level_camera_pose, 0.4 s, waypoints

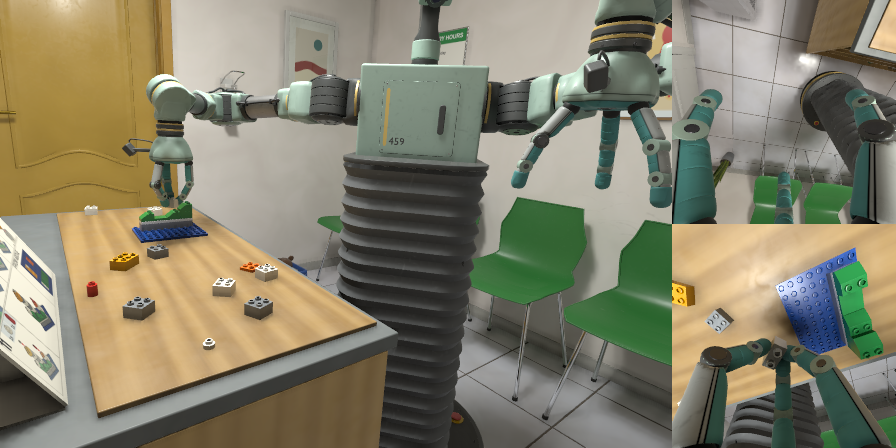R -381 187 931, 0 100 0, 31 0 95, 8, tips 0 -25 146, 4 2 147, -7 3 147. L 319 49 486, 0 100 0, -98 0 22, 142, tips 0 82 147, 71 -41 147, -71 -41 147. Base. Camera 298, 1 23 97, 100 -6 0
R405547483500600500531500595008t500500500i500500500m500500500 L580512372500600500402500522142t500500500i500500500m500500500 B500500500

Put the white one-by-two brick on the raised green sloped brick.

R404544510500600500577500564008t500510496i484492490m514493491 L580512371
